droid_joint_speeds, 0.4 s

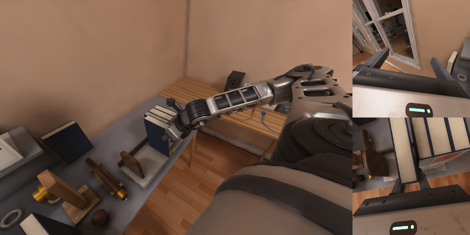R joints 80 81 -101 137 -135 54 55, 393 -253 968, 54 16 -82, 28 -96 0, 31. L joints 12 5 91 140 35 -71 125, 175 622 1143, 55 83 -7, 74 -52 -43, 110. Torso joints 473. Base. Head -40 40. Camera 105 -55 1356, 58 -50 -64, -65 -76 0

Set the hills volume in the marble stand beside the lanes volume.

[-0.09, -0.04, -0.03, -0.13, -0.08, -0.13, 0.00, 1.00, 0.00, 0.00, 0.00, 0.00, 0.00, 0.00, 0.00, 0.00, 0.000, 0.000, 0.000, 0.000, 0.00, 0.00]
